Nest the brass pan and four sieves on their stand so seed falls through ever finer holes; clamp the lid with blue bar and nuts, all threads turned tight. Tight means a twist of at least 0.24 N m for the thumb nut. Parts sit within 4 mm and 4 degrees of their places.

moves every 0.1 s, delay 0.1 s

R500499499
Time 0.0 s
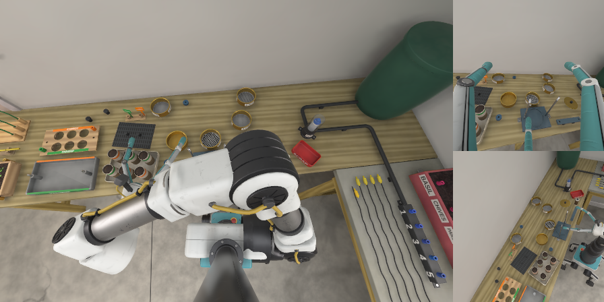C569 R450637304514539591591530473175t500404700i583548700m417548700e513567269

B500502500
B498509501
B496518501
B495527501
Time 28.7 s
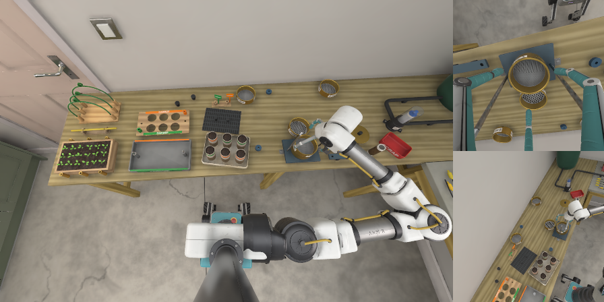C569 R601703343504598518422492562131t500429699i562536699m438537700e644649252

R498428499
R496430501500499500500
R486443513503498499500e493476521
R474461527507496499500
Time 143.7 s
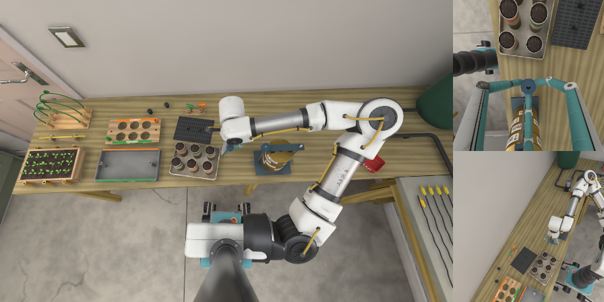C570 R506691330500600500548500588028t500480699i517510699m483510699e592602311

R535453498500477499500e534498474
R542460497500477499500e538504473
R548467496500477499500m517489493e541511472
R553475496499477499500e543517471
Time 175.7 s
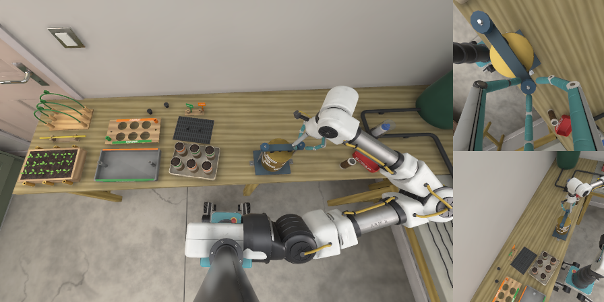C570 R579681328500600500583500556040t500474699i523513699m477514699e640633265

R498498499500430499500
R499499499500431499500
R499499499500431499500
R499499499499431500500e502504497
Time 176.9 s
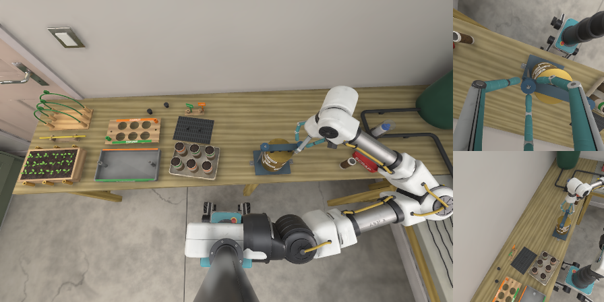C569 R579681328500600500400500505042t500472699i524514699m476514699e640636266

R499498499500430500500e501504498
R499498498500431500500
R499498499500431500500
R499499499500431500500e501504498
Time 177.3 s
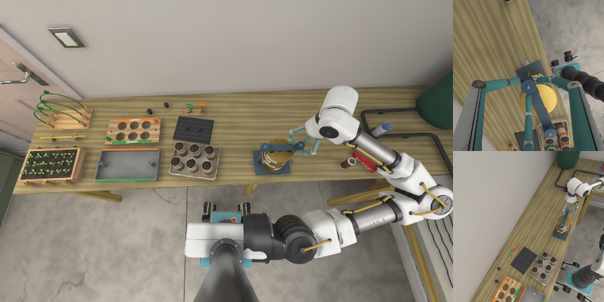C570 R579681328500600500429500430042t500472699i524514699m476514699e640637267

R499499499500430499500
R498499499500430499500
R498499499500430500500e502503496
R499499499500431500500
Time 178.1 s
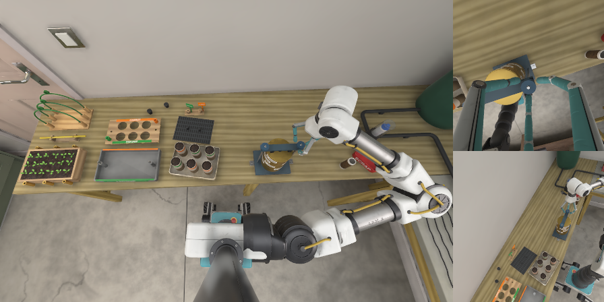C570 R579681327500600500572500430042t500472699i524514699m476514699e640638268

hold
hold
Rt500501500i498499500m502498500
Rt500507500i493496500m507496500
Rt500510500i490495500m510494500
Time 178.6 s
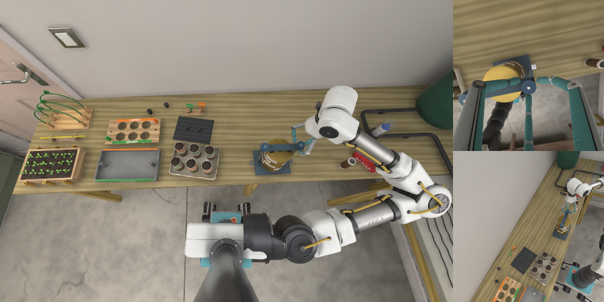C570 R579681327500600500576500435042t500472699i524514699m476514699e640638268

Rt500510500i496498500m504498500
Rt500499500
Rt500513495i480489492m520488492
Rt500528488i462478481m538477481
Rt500538483i451472472m549472471
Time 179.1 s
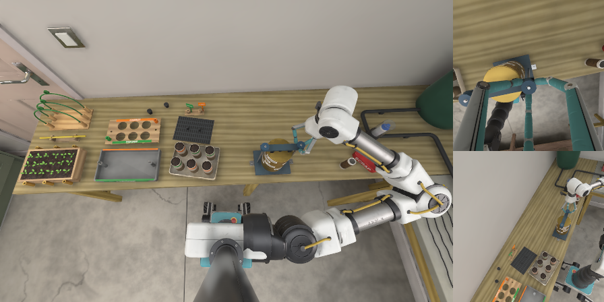C570 R579681327500600500576500435029t500480699i518510699m482510699e640638268

R499498498500503500500
R499498498500521500500i452474473
R499498498501542500500t500535484m548471471
R499498498501558500500i451477472e502499493
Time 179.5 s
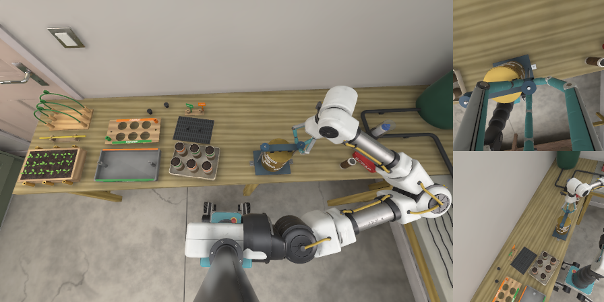C570 R579681327500600500572500430026t500482698i518508699m484511699e640638268

R499498498501564500500
R499498498500565500500
R499498498500565500500t500535485i450478473m546469472
R498497498500565500500e501497495
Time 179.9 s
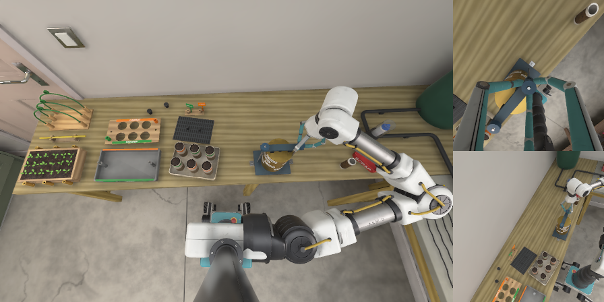C570 R579681327500600500508500400026t500482697i518508698m484511699e640638267

R498497498500565500500
R498498498501566500500
R498498499501566500500i450479472m547470471
R498498499501566500500
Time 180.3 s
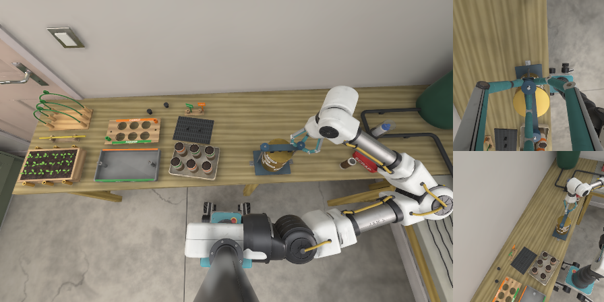C570 R579681327500600500436500423026t500482697i517508699m484511699e640636266

R497498499500565500500
R497498499500565500500e500497497
R497498499500565500500
R497498499500566500500
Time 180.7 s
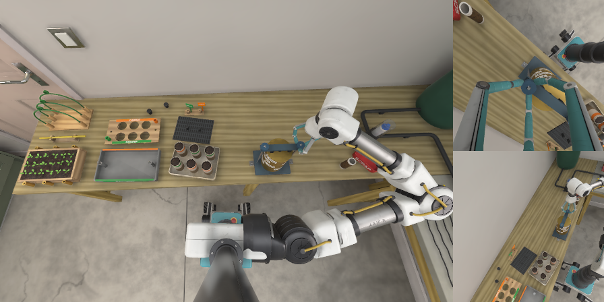C570 R579681327500600500400500491026t500482697i517509698m483510699e640636266

R498498500500566500500
R498498500500565500500i450479473m547470471
R498498500500565500500e500497496
R498498500500565500500
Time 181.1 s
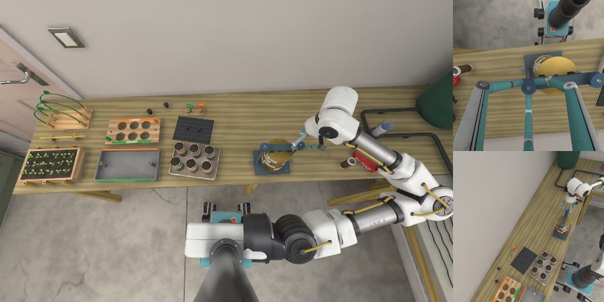C569 R578681327500600500423500564026t500482697i517509698m483510699e640635266

R498497500500566500500
R498498500500566500500
R499498500500566500500
R499498500500565500500
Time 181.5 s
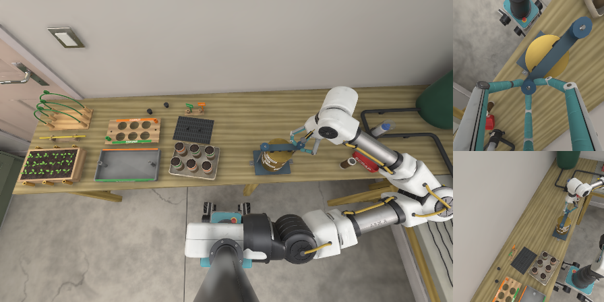C569 R578681327500600500490500599026t500482697i516509698m483510699e640634265

R499498500500565500500i450479472e501498495
R499498500500565500500
R499498500500566500500
R500498499500566500500
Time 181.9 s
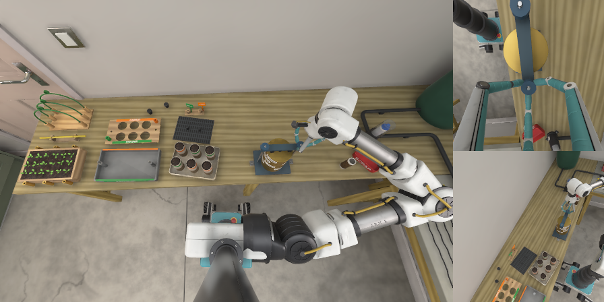C570 R578681327500600500563500578026t500482697i516510698m482510699e640633265

R500498499500566500500
R499498499500566500500e501500496
R499498499500562500500
R499497498500544500500
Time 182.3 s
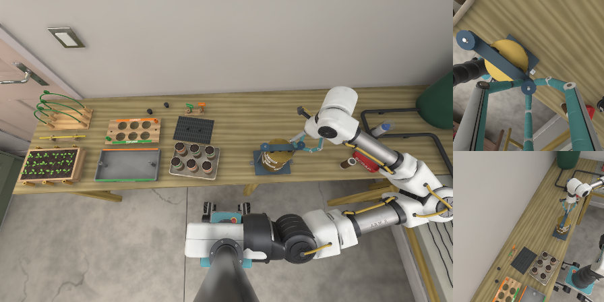C570 R579681327500600500599500511026t500482697i517509698m483510699e640633265

Ri449481472
hold
Rt500534486i447482472m547468470
hold
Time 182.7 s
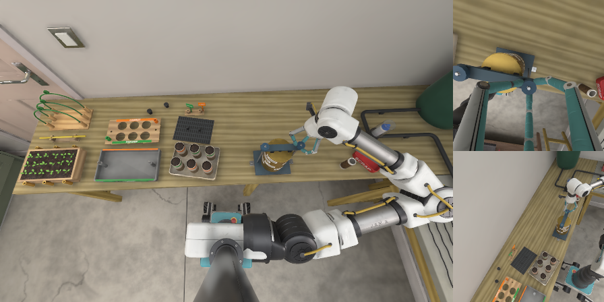C570 R579681327500600500596500473026t500482697i518508698m484512699e640633264

Rt500526490i459486481m537474480
R499498499500500500500t500509497i485495495m513491495
R499498499500499500500t500499500i501500500m500501500
R499498499500497500500t500499500i501501500m499501500
R499498499500492500500t500499500i501501500m499501500
R499498499500474500500t500499500i501501500m498501500
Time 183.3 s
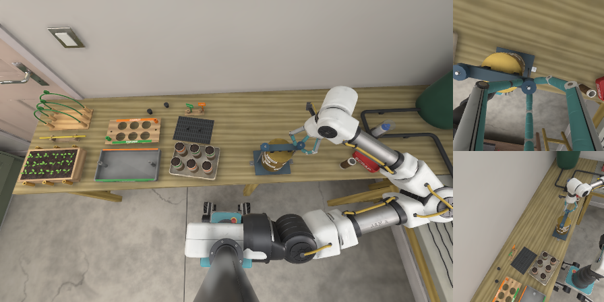C570 R579681327500600500597500475031t500479698i520509699m482513699e640633265

R499498499500454500500t500497500i502502500m497502500e501502497
R499499499500439500500m498501500
R499499499500433500500
R499499499500431500500t500499500i502502500m498500500
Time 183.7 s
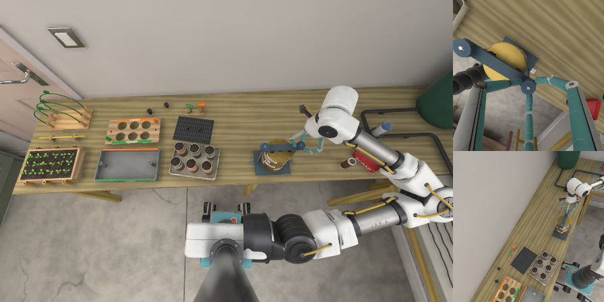C570 R579681327500600500598500519036t500476698i522511699m479514699e640632265

R499499499500431500500t500498501m497500500
R498498499500431500500t500497501i501502500e502503497
R498499498500431500500
R498498499500431500500m499500500
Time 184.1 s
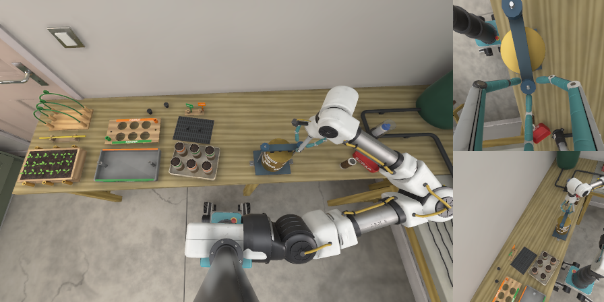C570 R579681327500600500553500585041t500474699i524513699m477514699e640634265

R499499499500431500500
R499499499500431500500
R499499499500435500500e501504498
R498499498500454500500
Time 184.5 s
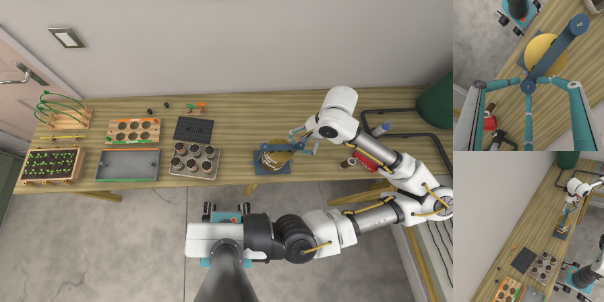C570 R579681328500600500474500597042t500473699i524513699m476514699e640635266

R498498499
hold
hold
hold
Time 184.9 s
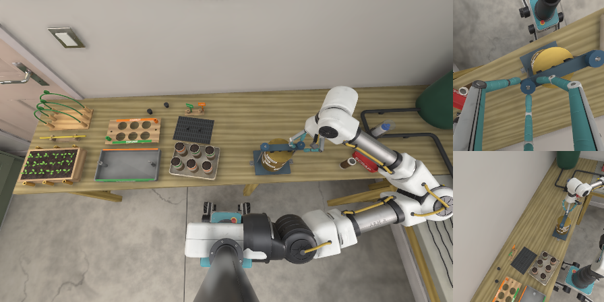C570 R579681328500600500438500578042t500473699i524513699m476514699e640635266

R499499499500500499500t500501500i498499500m502498500
Rt500507500i494497500m507496500
Rt500510500i490495500m510494500
Rt500501500i499500500m501500500
Rt500509497i488493496m512493495
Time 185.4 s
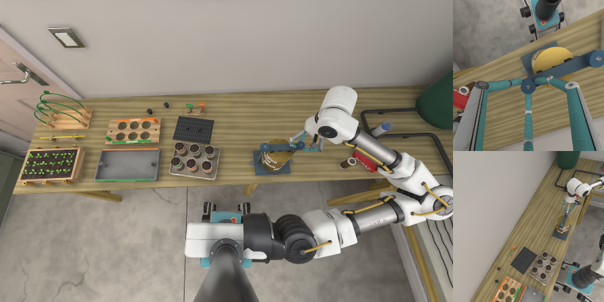C570 R579681328501600500438501578031t500478699i519511699m482511700e640635266

Rt500524491i470482486m531482485
Rt500537484i455473474m546473474
Rt500537484i455475474m545474474
R499498499501503500500
R499498499501518500500t500535485m546473474
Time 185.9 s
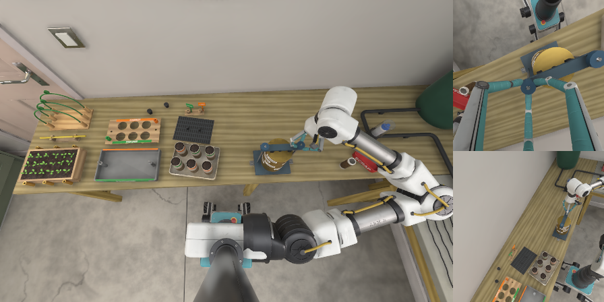C569 R579681327501600500438501578026t500480697i516509698m483510698e640635266

R499498500500535500500
R499498500500548500500t500531487i458478478m541474477
R498498499500553500500t500532486i454481476m539471476e500498497
R497497498500554500500t500534485i448485474m536467476
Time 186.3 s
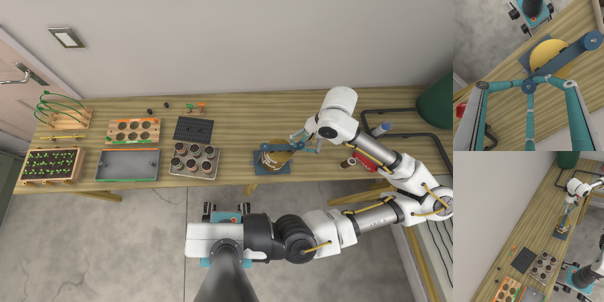C570 R579682328500600500466500594026t500481697i521503698m489514698e640635266

R496497498500555500500i446488474m533464477
R496497499500555500500t500533486i445490474m532462476
R496497500501552500500i445491474m531461476
R496497500501537500500i444492474m531460476
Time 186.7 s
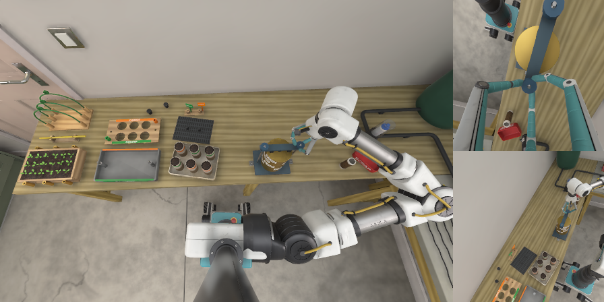C570 R579681327500600500529500596026t500482697i522502698m491515697e639634265

R496497500501520500500t501533486i443493473m531459475
Rt501533486i442495473m530457475
R496497501500503500500t501533486i442496473m529456475
Rt501533486i441497473m529454474
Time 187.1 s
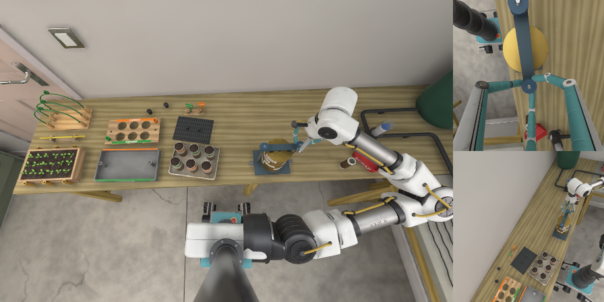C569 R578681327500600500557500582026t500482697i522502698m491515697e639634266

Rt501525491i453494480m528466481
R496497501500500500500t500509497i485497496m509489496
R496497501500498500500t500499500i501500500m499500500
R496497501500495500500t500499500i501501500m499500500
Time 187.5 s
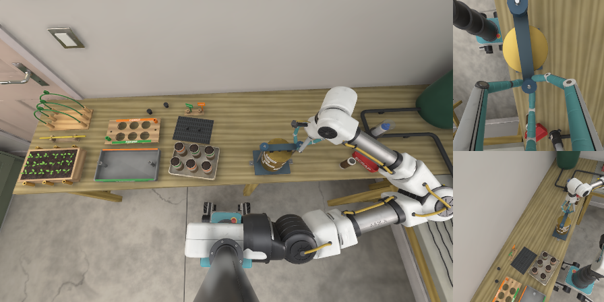C569 R578681327500600500557500582027t500481697i523502698m491516697e639634266

R496496501501494500500t500499500m498500500
R497488500501495500500t500499500i501502500m499500500e501496494
R496479499500496500500t500495500i505505500m494502500e499493499
R487471498500492500500t500490501i504509501m487501500e495486506
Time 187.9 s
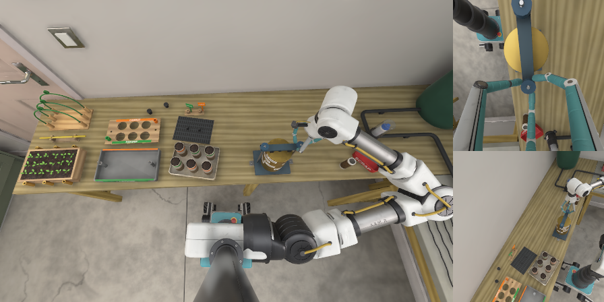C570 R578680327500600500552500585033t500478697i524503698m487517698e639633266

R476470497500486500500t500491502i502509501m487500501
R464476497500481500500t500496502i500507501m492498501
R456484497500479500500t500500501
R451492497500478500500i500502500
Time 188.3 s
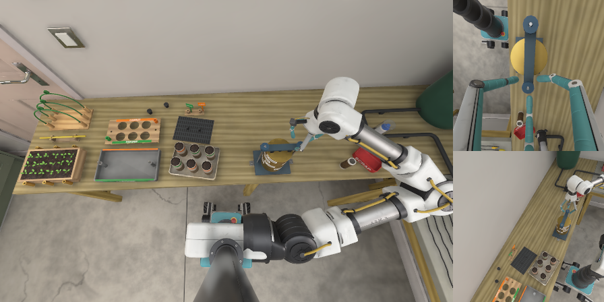C570 R572671327500600501540499592050t500468699i527513699m474517699e637627270

R450496497500478500500
R449499496499478500500i500501500e481482527
R450502496499478500500
R453509496500478501500
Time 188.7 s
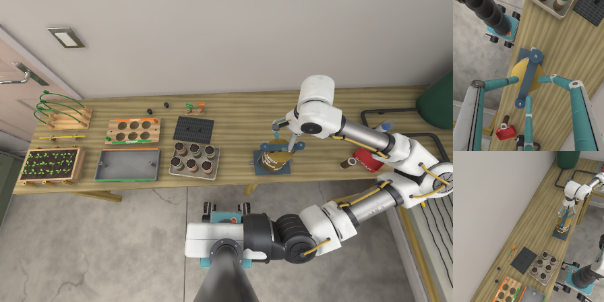C570 R556669327501600500515499599050t500469699i527515699m473516699e630620281

R459517497500480501500
R473522498500486501500
R487523498500492501500
R496520499
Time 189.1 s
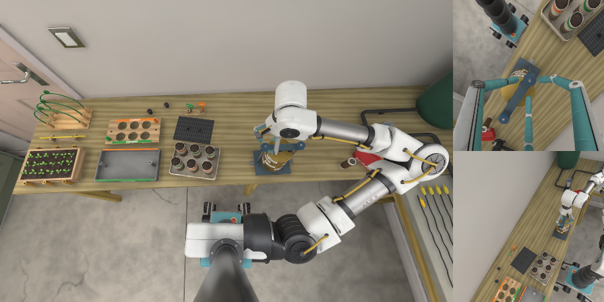C570 R542674326501600500491500600050t500469699i527515699m473516699e624617290

R499516498500496500500
R499509499500480500500
R499504499500461500500e504510500
R499500499500447500500e504510500
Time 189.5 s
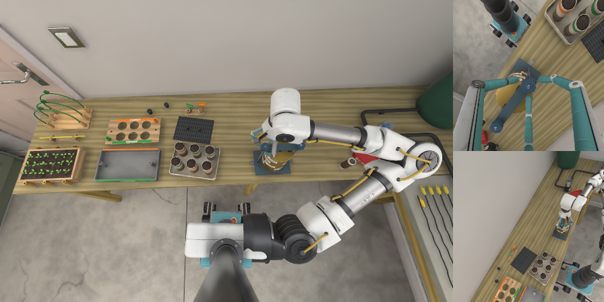C570 R541681326500600500482500598050t500469699i527515699m473516699e624620292

R499499499500441500500
R499499499500440500500
R499499499500439500500
R499499499500439500500e503512502
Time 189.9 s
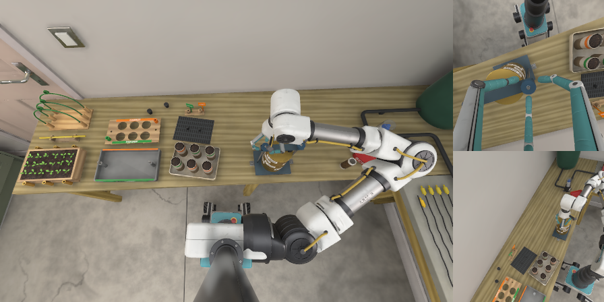C570 R541681326500600500425500567050t500469699i527515699m473516699e624623293

R499499498500439500500
R498498499500440500500
R498499499500440500500
R499499499500440499500e502510502
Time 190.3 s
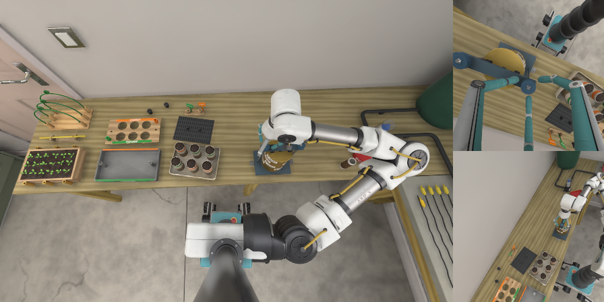C570 R541681326500600500400500500050t500469699i527515699m473516699e625627295

R499499499501439500500
R499499499500439500500
R499499499500443500500
R499499499500460499500
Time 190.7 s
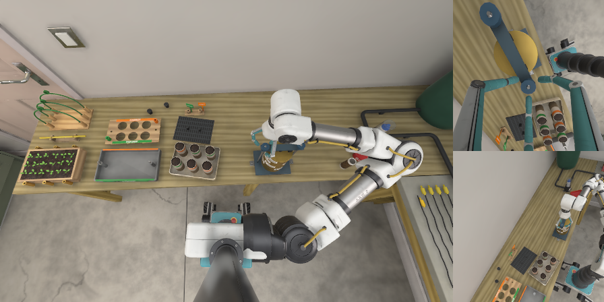C570 R541681326500600500425500434050t500469699i527515699m473516699e624631297

R498499499500479500500
hold
hold
hold
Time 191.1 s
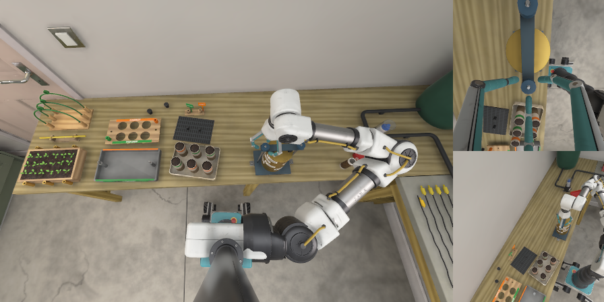C570 R541681326500600500453500412050t500469699i527515699m473516699e624633298

hold
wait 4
Rt500506500i496498500m504497500
Rt500511500i491495500m509494500
Rt500512500i490494500m509494500
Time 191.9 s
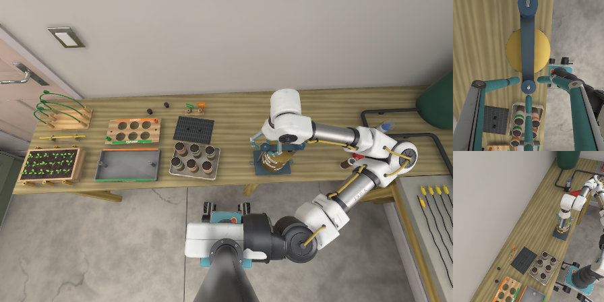C570 R541681326500600500453500412043t500473699i525514699m476514699e624633298

Rt500505500i491495500m509494500
Rt500499500i501501500m503498500
R499500499t500515495i483490494m516491494
R499500499t500530488i465480483m533481484
Rt500530488i464479483m534480483
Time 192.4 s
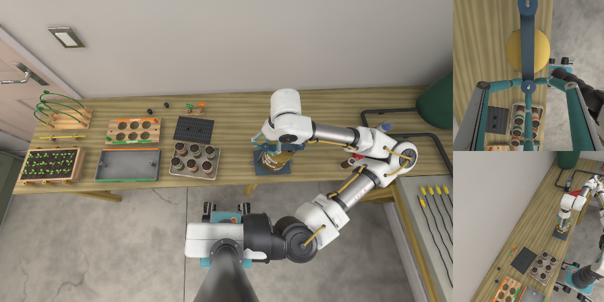C570 R541681326500600500453500412029t500479699i519511699m483510699e624633298

R499499498501511499500
R499499498501530499500i467477484e503494494
R499499498500548500500t500528490
R499499498500558500500t500532488i461477480m536475481
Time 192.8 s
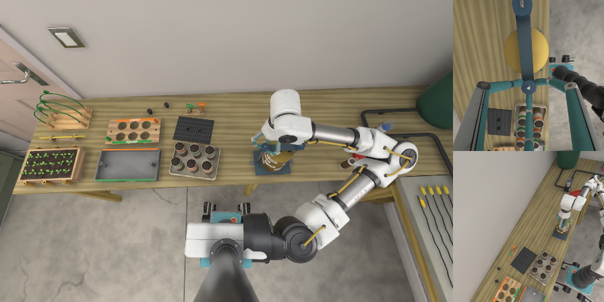C570 R541681326500600500442500418027t500481698i518510699m485512699e624632297

R500499498500561500500t500536485i454477476m537471478e504490491
R500499498500562500500t500539482i449476472m540467474
R499498497500562500500m539466474
R499499497500563500500t500539483i449476472
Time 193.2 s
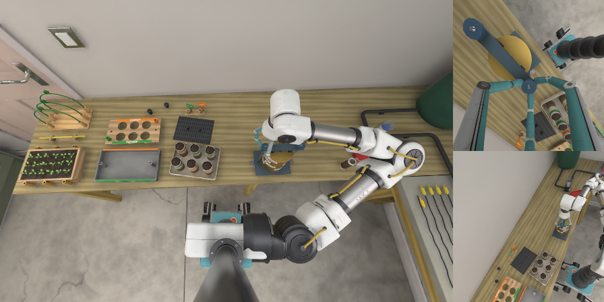C570 R542681326500600500403500474026t500481698i520508699m488513698e625629295

R499499497500563500500m538465474e503490491
R499498497500563500500i448477472m538464474
R498498497501562500500
R498499497500562500500
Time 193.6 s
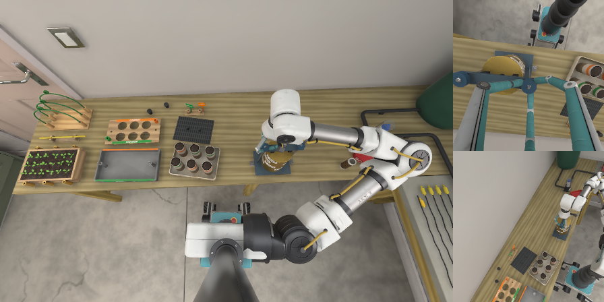C570 R542681326500600500411500545026t500481698i520508699m488513698e625625293

R498499497500563500500i447478472m537462474e502491492
R497499498500563500500
R497498498500563500500t501538483i447481472m535460474
R497498498500563500500
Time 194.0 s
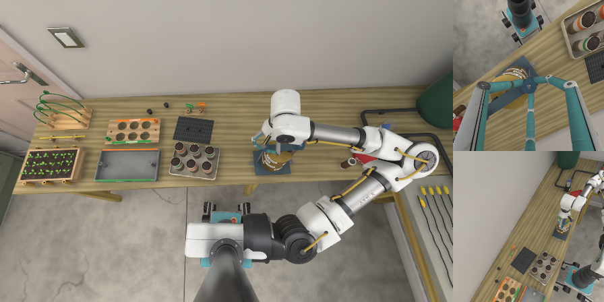C570 R541681326500600500463500593026t500481698i521507699m489514698e624621292

R496498498501553500500t501538483i445483472m532458474e502492492
R496498498501533500500t501538483i444485472m531457474
R495498499t501538483i442487471m529455474
R495498500500506500500t501538483i441488471m528453474
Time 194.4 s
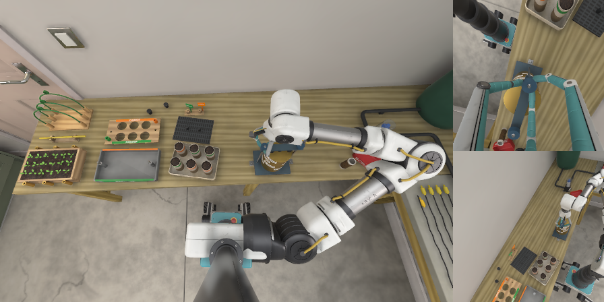C570 R541681325501600500523500597027t500482698i523504699m492515697e623618290

R495498500t501538483i440489471m527452473
Rt501538483i440490471m527451473
Rt502538483i440491471m526449473
R495498500500501501500t501520493i467491488m520476488
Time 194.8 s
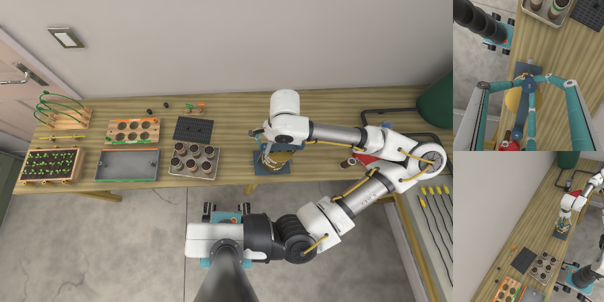C570 R541681325501600500526500597026t500482698i522505699m492515697e623618290

R495498500500499500500t500499500i500499500m501500500
R495498500500497500500i501500500m499501500
R495498500501495500500t500499500i500501500m498500500
R495490500501495500500t500499500i500502500m498500500
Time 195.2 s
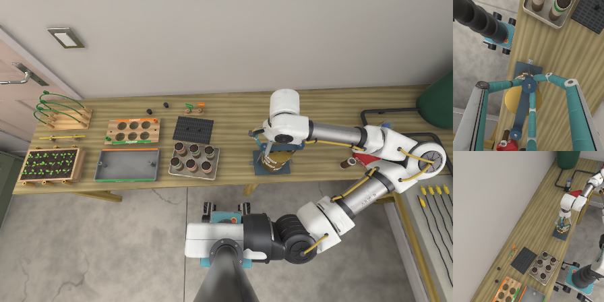C570 R541681326501600500523500597031t500479698i525505699m490518698e623618291

R496476499t500498500i502502500m499500500
R497457499t500491500i506507500m488502500
R498442499t500483500i509511500m480503500
R499439498t500481501i512512501m478505501e494477491
